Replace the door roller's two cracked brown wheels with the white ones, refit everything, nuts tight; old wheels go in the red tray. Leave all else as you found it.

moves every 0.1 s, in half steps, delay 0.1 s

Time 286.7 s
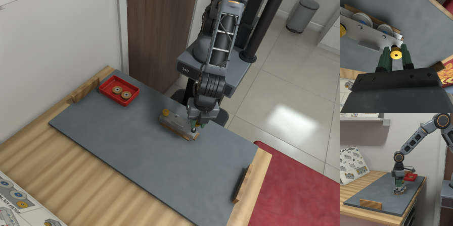C551 R544661368500600500599500513025e557555429

R497502496500486500500
hold
hold
R500500500
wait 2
R500504498
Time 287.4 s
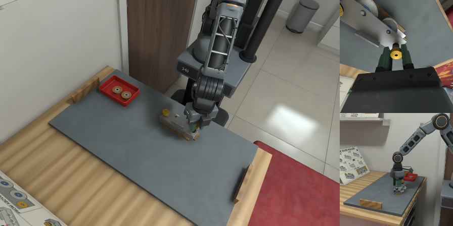C551 R543662366500600500595500530025e556556428

R500506498
R500508498
R500508500
R500510500
R500510500
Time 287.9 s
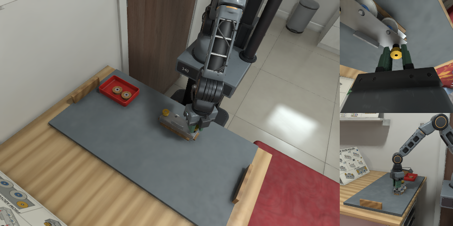C551 R543664366500600500595500530025e556556427

R500512500
R500510500
hold
hold
R500502500500548500500
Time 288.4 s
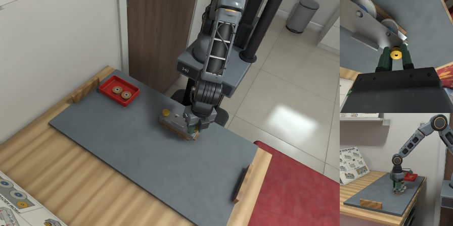C551 R543666366500600500595500530025e556557426

R500502500498596500500
R500502502498618500500
R500502502500620500500
R502502500500620500500
R502502500500622500500
